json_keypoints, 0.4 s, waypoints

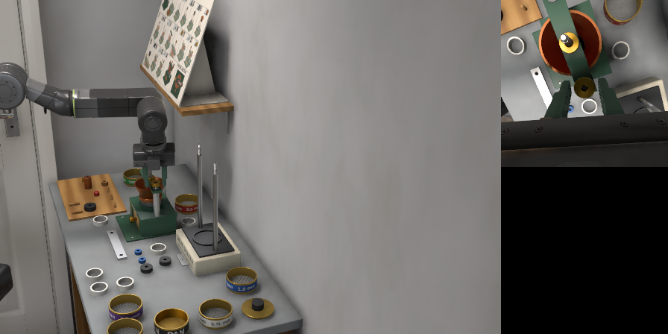R 283 -541 173, 24 8 -97, 33 -94 0, 37. Base. Camera -1303 -1129 989, 89 18 -42, 21 -98 2
{"arm": {"points": [254.1, -551.1, 288.5, 274.1, -514.4, 172.5, 292.7, -568.0, 172.6]}, "base": [0.0, 0.0, 0.000]}

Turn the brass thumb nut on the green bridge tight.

{"arm": {"points": [264.1, -554.2, 290.2, 267.6, -518.7, 172.4, 299.2, -563.4, 172.6]}, "base": [0.2, 0.1, 0.000]}
